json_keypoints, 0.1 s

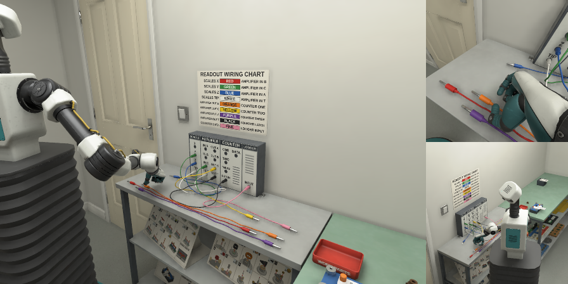R 345 -358 34, 9 46 -88, 97 -25 -3, 11, tips 17 29 106, 18 65 107, 7 44 74, -10 40 66, -21 39 60. Base. Camera -756 -966 595, 93 23 -28, 23 -97 -2
{"arm": {"points": [333.6, -412.7, 140.3, 330.0, -354.0, 34.6, 359.5, -361.5, 33.7], "thumb": [17.1, 28.8, 106.1], "index": [17.5, 64.9, 107.4], "middle": [6.7, 43.8, 73.6], "ring": [-9.8, 40.5, 66.0], "little": [-21.1, 38.8, 60.0]}, "base": [0.0, 0.0, 0.000]}

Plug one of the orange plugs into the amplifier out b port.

{"arm": {"points": [339.7, -393.8, 121.0, 340.7, -336.0, 15.2, 363.5, -342.5, 14.5], "thumb": [18.2, 35.7, 103.4], "index": [18.6, 58.4, 104.7], "middle": [6.7, 43.8, 72.7], "ring": [-9.8, 40.5, 65.1], "little": [-20.9, 38.8, 59.0]}, "base": [-0.1, 0.0, 0.000]}
